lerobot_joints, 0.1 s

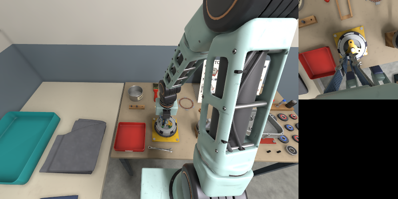R joints -3 22 10 137 -10 21 21, 349 68 123, 0 0 -100, 1 -100 0, 9. Torso joints 401. Base. Camera -4 136 753, 63 1 -77, 2 -100 0
{"j1.pos": -3.1, "j2.pos": 22.4, "j3.pos": 9.6, "j4.pos": 136.8, "j5.pos": -9.7, "j6.pos": 21.2, "j7.pos": 20.7, "grip.pos": 7, "t1.pos": 401.4, "forward.pos": 0.0, "left.pos": 0.0, "turn_left.pos": 0.0}

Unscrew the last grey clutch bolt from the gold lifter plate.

{"j1.pos": -8.4, "j2.pos": 22.3, "j3.pos": 4.3, "j4.pos": 136.6, "j5.pos": -4.3, "j6.pos": 21.0, "j7.pos": 35.6, "grip.pos": 12, "t1.pos": 401.5, "forward.pos": -0.1, "left.pos": 0.1, "turn_left.pos": 0.0}
